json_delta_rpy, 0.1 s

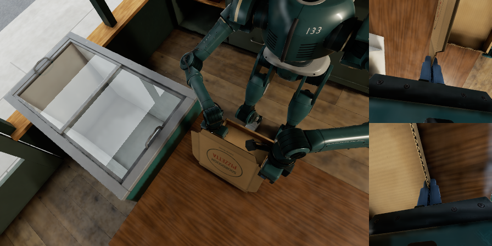R 498 -113 842, 7 0 -100, 2 -100 0, 2. L 584 146 1059, 24 -10 -96, -97 0 -24, 2. Base. Camera 772 148 1800, -24 -40 -88, -57 80 -20

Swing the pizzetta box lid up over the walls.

{"right": {"position": {"x": -0.1, "y": -0.2, "z": 0.5}, "rotation": {"roll": 0.2, "pitch": 0.1, "yaw": 0.2}, "grip": 0.36}, "left": {"grip": 0.00}}
